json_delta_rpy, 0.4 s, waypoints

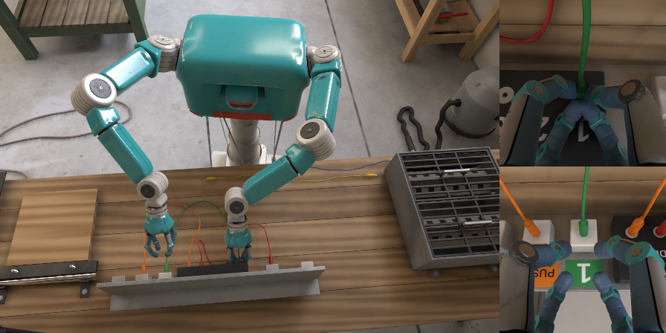R 638 -201 959, 64 8 -77, 45 77 46, 33, tips 0 -23 123, 23 0 123, 0 23 124, -23 0 123. L 645 34 905, 62 9 -78, -65 61 -45, 3, tips 0 11 119, 14 0 121, 0 -5 116, -3 0 116. Base. Camera 911 72 2015, -48 -2 -88, -7 100 1

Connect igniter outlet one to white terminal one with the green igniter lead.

{"right": {"position": {"x": 3.0, "y": 0.0, "z": -2.3}, "rotation": {"roll": 0.0, "pitch": 0.3, "yaw": 0.0}, "thumb": {"thumb_x": 0.0, "thumb_y": 0.3, "thumb_z": -0.2}, "index": {"index_x": 0.1, "index_y": 0.0, "index_z": 0.0}, "middle": {"middle_x": 0.0, "middle_y": 0.8, "middle_z": 0.2}, "ring": {"ring_x": -0.3, "ring_y": 0.0, "ring_z": 0.1}}, "left": {"position": {"x": 15.2, "y": 6.2, "z": -2.0}, "rotation": {"roll": 0.1, "pitch": -1.0, "yaw": 0.2}, "grip": 0.14, "thumb": {"thumb_x": 0.0, "thumb_y": 9.2, "thumb_z": 4.1}, "index": {"index_x": 6.0, "index_y": 0.0, "index_z": 2.1}, "middle": {"middle_x": 0.0, "middle_y": -15.1, "middle_z": 7.2}, "ring": {"ring_x": -17.0, "ring_y": 0.0, "ring_z": 7.2}}, "base": {"forward": 0.1, "left": 0.0, "turn_left": 0.0}}
